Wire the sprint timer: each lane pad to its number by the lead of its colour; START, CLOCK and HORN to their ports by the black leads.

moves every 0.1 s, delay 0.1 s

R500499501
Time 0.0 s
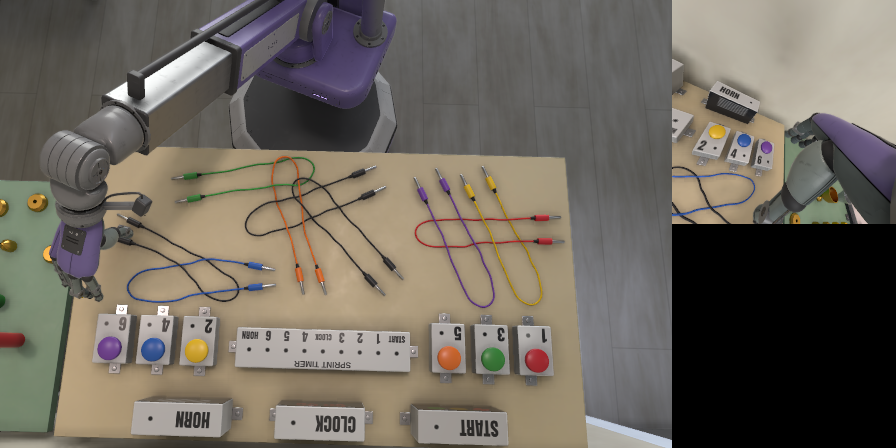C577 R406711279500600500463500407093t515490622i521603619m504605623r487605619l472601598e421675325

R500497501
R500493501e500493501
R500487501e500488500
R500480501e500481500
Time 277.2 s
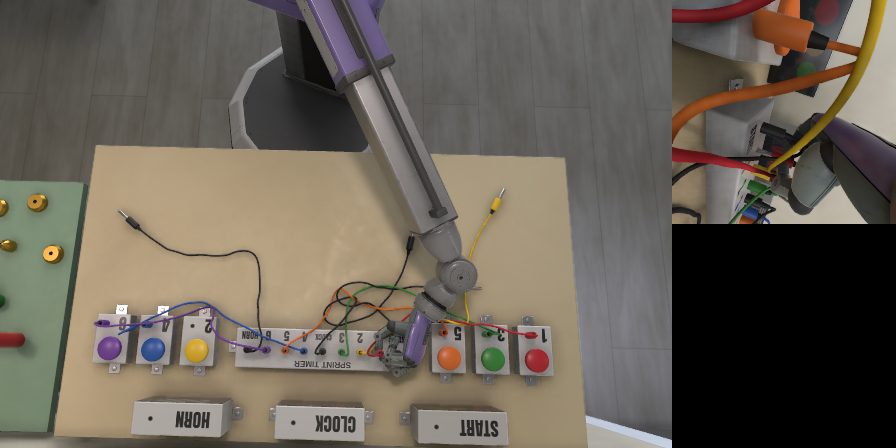C577 R520761243412541477523495403000t517535606i519557603m507532569r492528564l483531556e545730302

R498509501t503519487i504483488m500501501r500501499
R498511501t504522484i505480485
R498511500t504524481i505479482
R499511500t505526479i506477480
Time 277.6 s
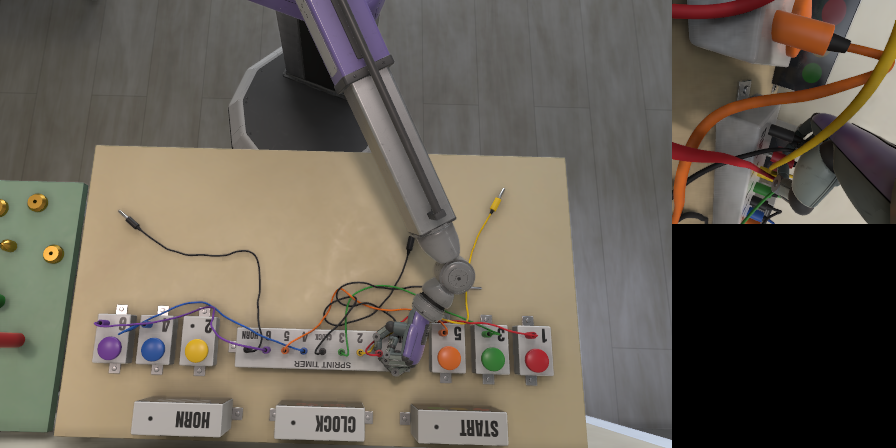C577 R520764243412541477523495403000t516536605i519557603m507532570r492529564l483531556e544732302

R499512501500500501500t506528476i506475477
R498512501t507529475
R498510501
R498509500i506475477
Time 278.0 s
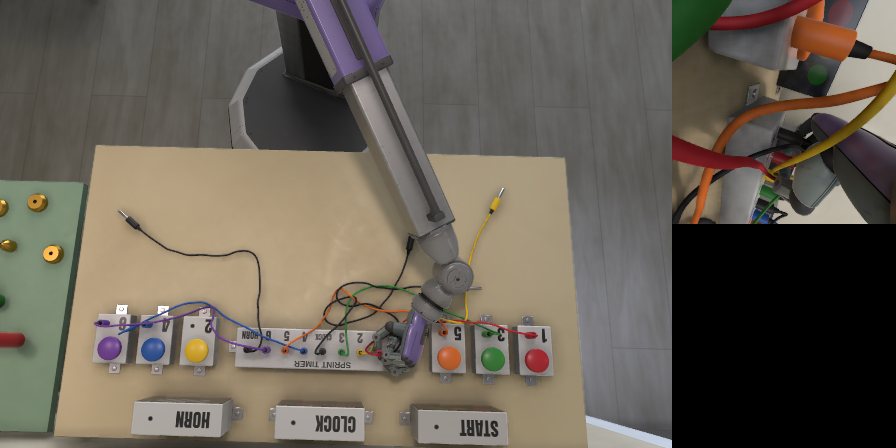C577 R520767242412541477523494403000t515536605i519557602m507532570r492529564l483531556e545735301

hold
hold
R498507500
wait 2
R499503500t507526478i506477480m500500501r499500500l500500502
R500499501t505515489i502487492m500501507r500501506l500500506
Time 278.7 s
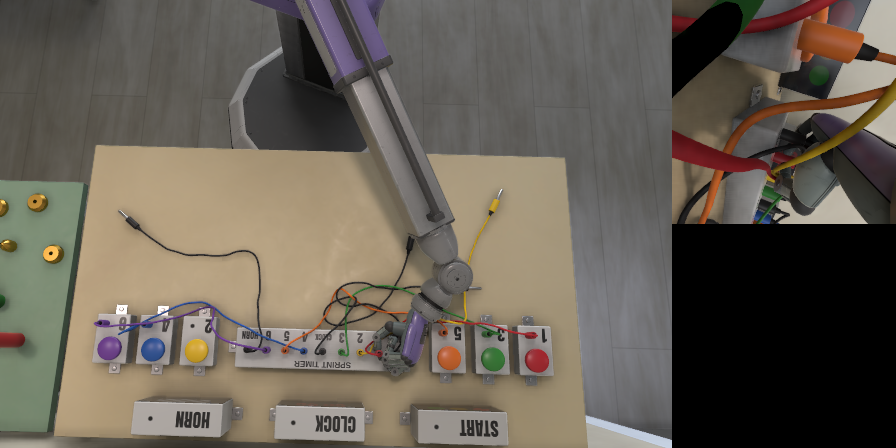C577 R520767243412541477523494403000t514537605i519557602m507533570r492529564l483531556e545736302

Rt503499498i499503501m499503514r500501506l500500511
R499499501t502492500i498509502m500502509r500502511l499501513
Rt502491501i498509503m499504510
R499498500t502492501i498508502m500502504
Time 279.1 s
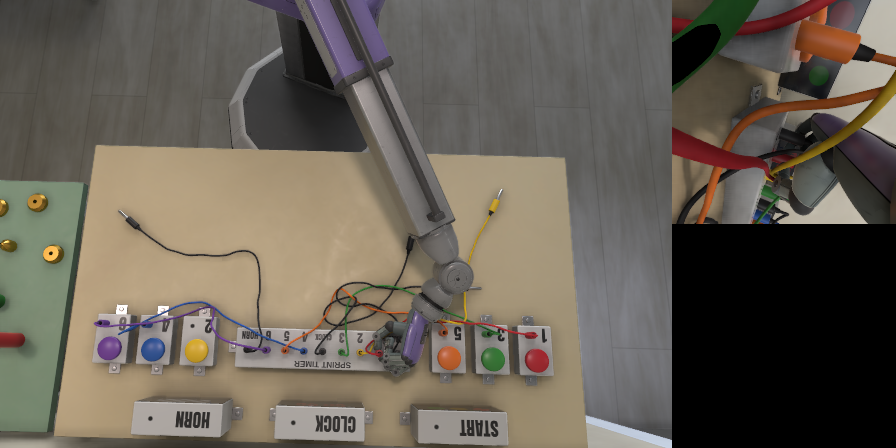C577 R520767243412541477523494403000t516534604i519561603m506534582r492530572l482531565e545735302

R500496501t502495499i499502501m500501503r499501502
R501493502m500500501l501501501
R503488502t502499499
R504484502
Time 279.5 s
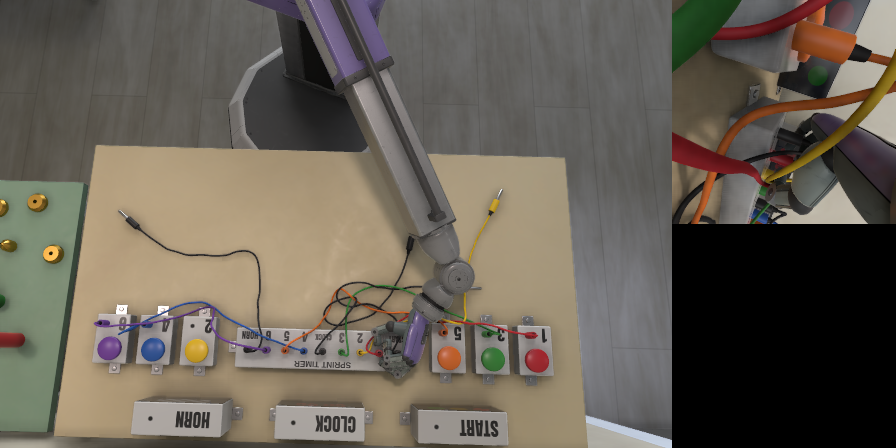C577 R520766243412541477523495403010t518526604i517567605m506536586r491531578l481532570e545734302

R506482502
R506482502t499502500
R505484502
R504486502t499502500
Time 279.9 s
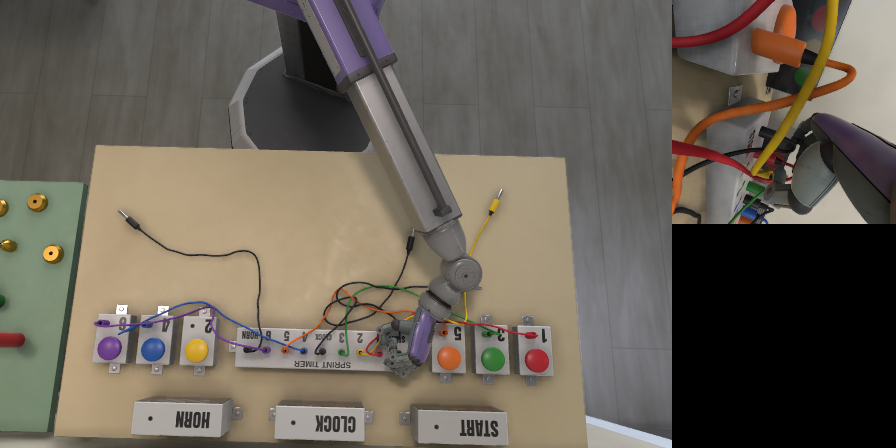C577 R522760243412541477523495403010t519527604i518567606m506536587r491532578l482532571e547729303

R502491502
hold
hold
hold
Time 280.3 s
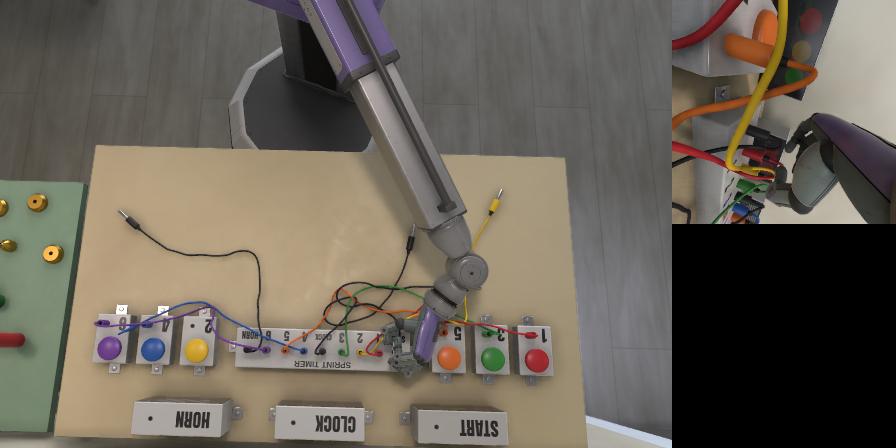C577 R524756244412541477523495403008t518528604i518567606m506536587r491532578l482532571e548725303

R500492502503499496500t499496500i499504500
R502485504506496492500t499494501i499506500
R506477511509494487500
R512474519512492484500
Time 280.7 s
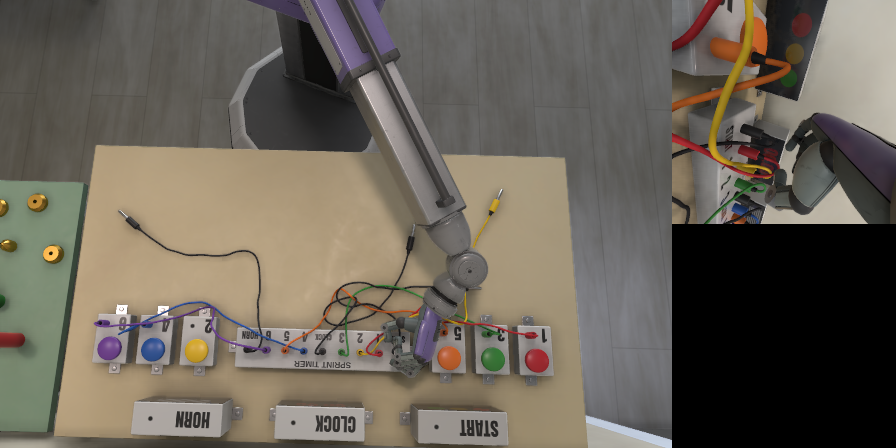C577 R525753245415548477526498403015t517524604i517572606m506536587r491532578l482532571e547721304

R521473529514491482500t500499500
R529475538515490480500
R536479545515490480500
R538484549514491481500
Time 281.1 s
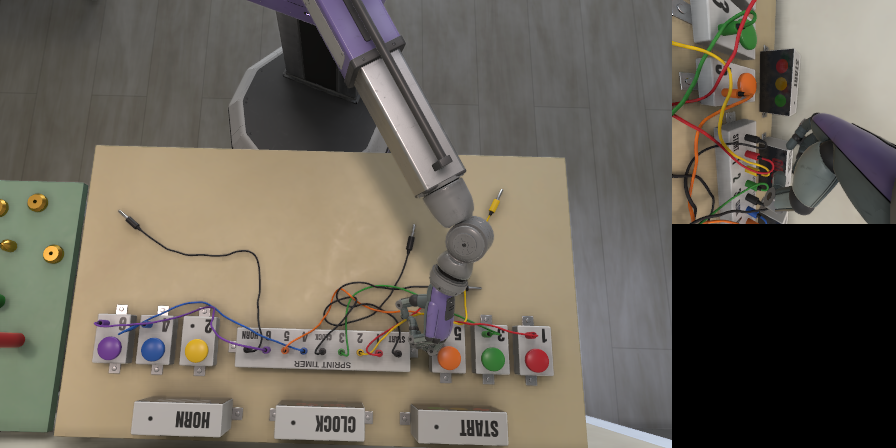C577 R534744257433571478539509408017t517523605i517573606m506536587r491532578l482532571e542701312

R540489551514491482500
R540493551514492483500
R541496552514492483500
R541497552513492484500
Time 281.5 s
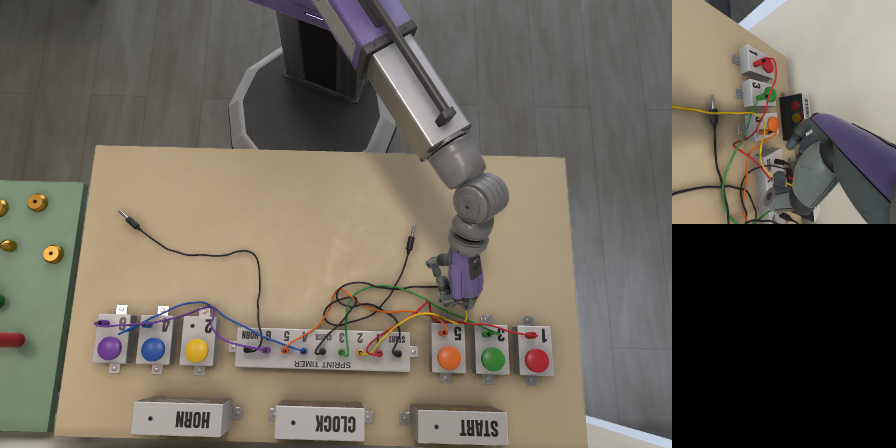C577 R551741277454588486552514416017t517523605i517573606m506536587r491532578l482532571e543689325

R540498551513492484500
R541499551513492483500
R540502550514492482500
R540505551515492482500
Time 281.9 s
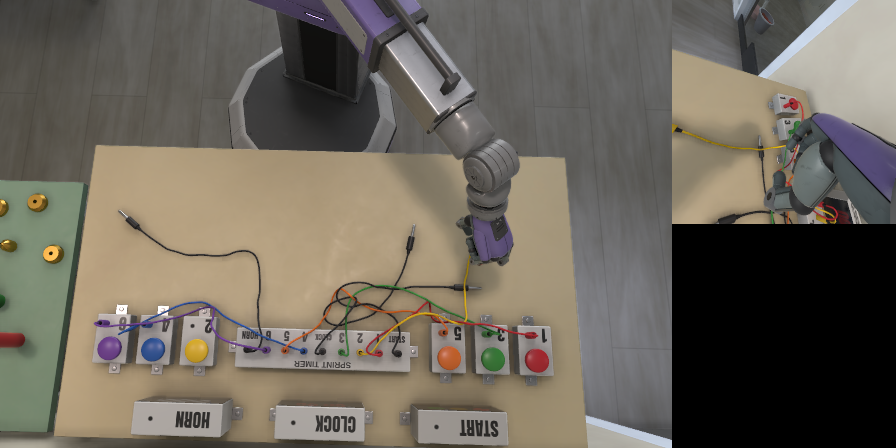C577 R568740298475597498564515425017t517523605i517573606m506536587r491532578l482532571e544685336

R539513549516491481500
R536523546516490480500
R530535538516490479500
R523544530517490478500
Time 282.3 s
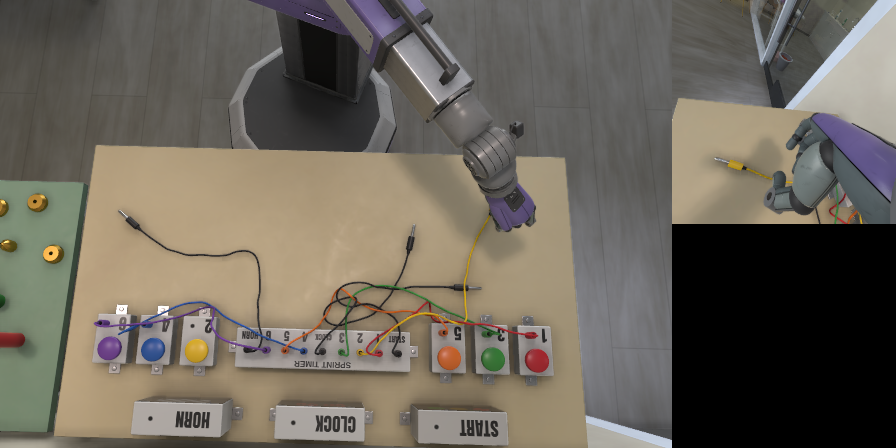C577 R584747317499599516577511437017t517523605i517573606m506536587r491532578l482532571e545689343

R513548517516491480500
R505548508513492483500
R500543502510494488500
R499536500507496492500
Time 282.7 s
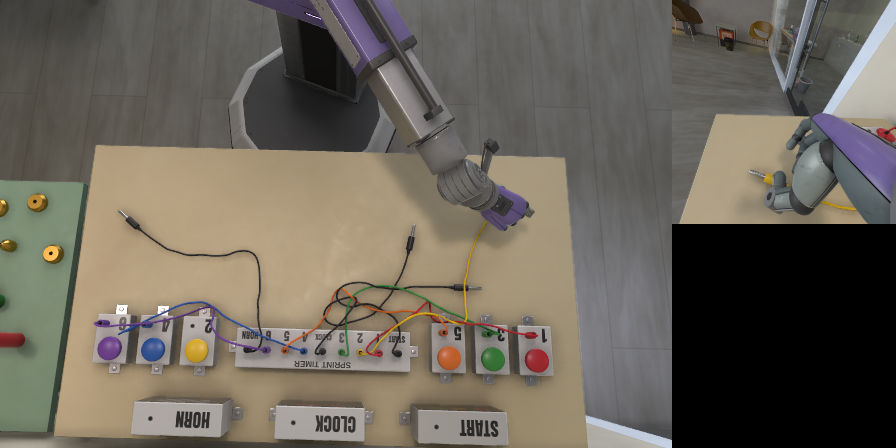C577 R590765324519591536586502448017t517523605i517573606m506536587r491532578l482532571e541710338

R499526500504498496500
R499519500
R499511500
R499504500
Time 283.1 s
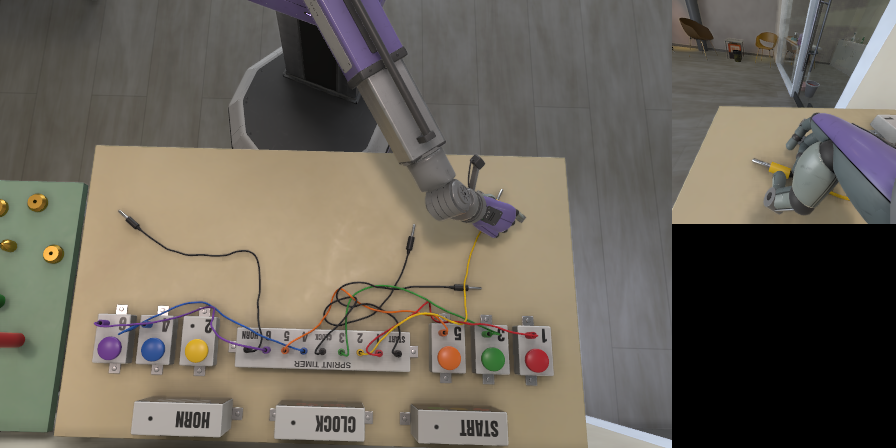C577 R590775324523588541587500451017t517523605i517573606m506536587r491532578l482532571e539723334

hold
hold
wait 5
R498505501500498499500t500504500i500496500
R498511501499497499500t501505500i501495500
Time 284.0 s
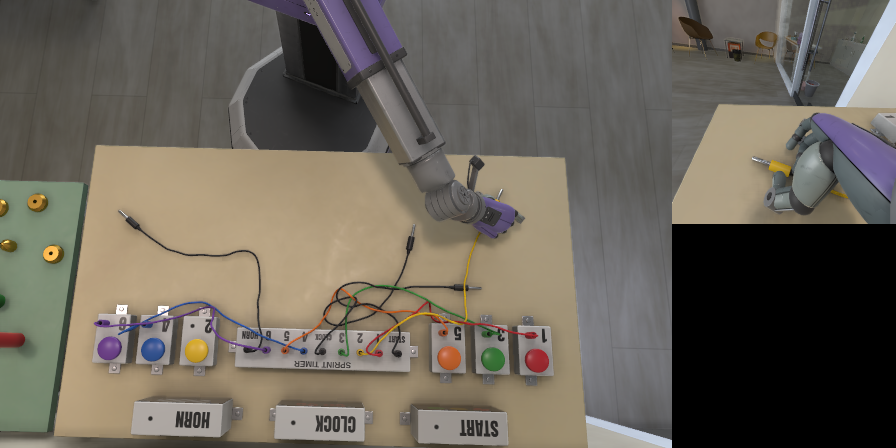C577 R590776324523588541587500451017t517523605i517573606m506536587r491532578l482532571e539724334

R498514501i501495499
R499511501500499500500t500503499i501495499
R499507500i501495499
R499503500t500502500i500495500
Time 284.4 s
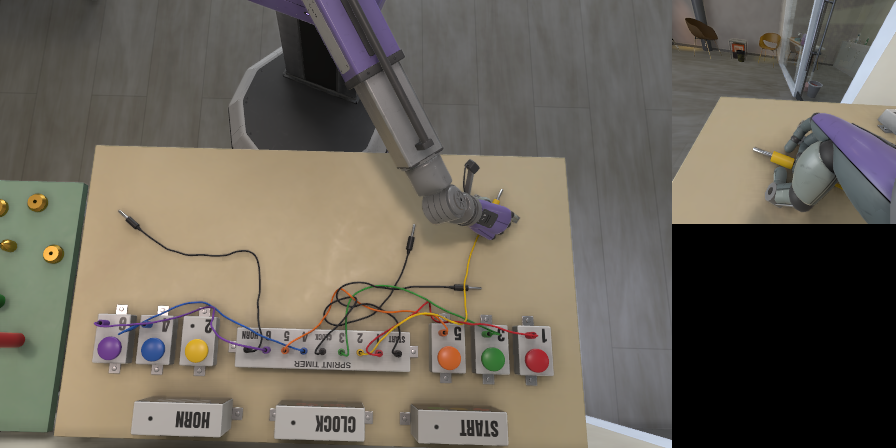C577 R589781324522588542588500453008t518528604i518567605m506536587r491532578l482532571e539728333

R499501500t500502500i500495499
Rt500503500i500495499
Rt500503500i501495499
Rt500504500i501496499
